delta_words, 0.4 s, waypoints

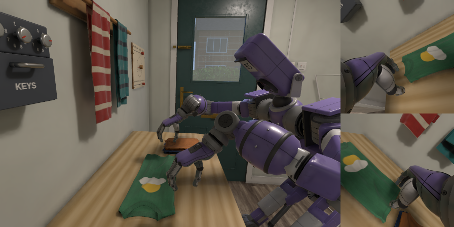R -5 326 866, -9 100 -1, -99 -9 -15, 52, tips 15 13 124, 21 80 125, 4 80 126, -12 80 122. L 51 326 499, -9 100 -1, 99 9 14, 51, tips 15 -14 124, 21 -80 126, 4 -80 126, -13 -80 122. Base. Camera 449, 0 21 98, 100 -2 0

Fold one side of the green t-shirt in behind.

R open 1t500500500i500500500m500500500r500500500 L right 0 tipaway 0 open 1t500500500i500500500m500500500r500500500 B513436579
